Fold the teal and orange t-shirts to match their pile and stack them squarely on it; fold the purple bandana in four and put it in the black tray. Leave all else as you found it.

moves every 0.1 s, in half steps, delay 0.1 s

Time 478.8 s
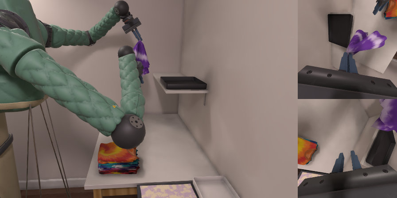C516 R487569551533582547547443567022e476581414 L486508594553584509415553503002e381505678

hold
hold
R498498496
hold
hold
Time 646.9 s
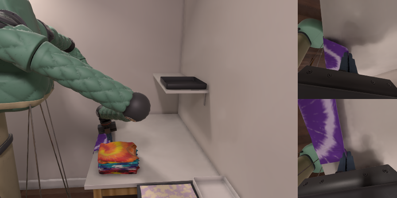C516 R442667561516598510597483516002e484569448 L429665636523587456597483516002e339519681

R543504507 L544504505e538526497
R528500504 L526500502e528518498
L508496499e518510499
hold
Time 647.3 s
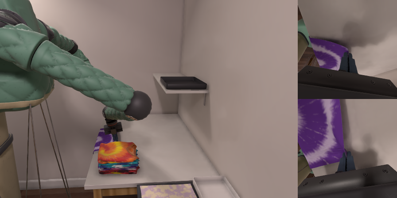C516 R449668562516598510597483516002e484567448 L436666637523587456597483516002e343521681

hold
hold
R520500500 L520500500
R542504505 L542504505
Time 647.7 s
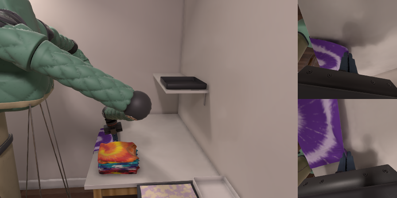C516 R450668562516598510597483516002e484567448 L437666637523587456597482516002e344522681

R553504506 L553504506
R553502508 L555502506
R551502506 L551500506
R548500504 L549498506
